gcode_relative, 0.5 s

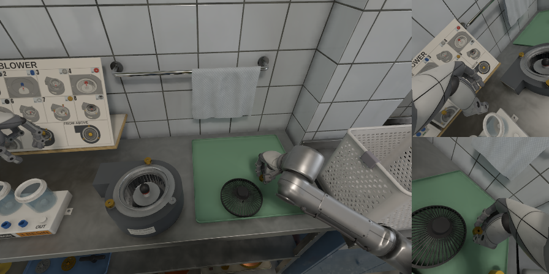R 527 -251 77, 0 -1 -100, 99 11 0, 16, tips 16 33 134, 26 66 136, 6 65 135, -11 46 60. L 530 437 278, 0 0 -100, -94 34 0, 40, tips 14 -22 134, 25 -79 135, 7 -79 135, -11 -43 71. Base. Camera 136 -6 663, 72 -7 -69, -9 -100 0

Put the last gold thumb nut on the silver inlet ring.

T1 G91 G1 X-25.9 Y110.8 Z24.1 A0.1 B0.1 C15.4 S1.5
T1 M100 (thumb) -1.0 0.5 -0.3
T2 G91 G1 X0.0 Y0.0 Z0.0 A0.0 B0.0 C0.0 S40.6
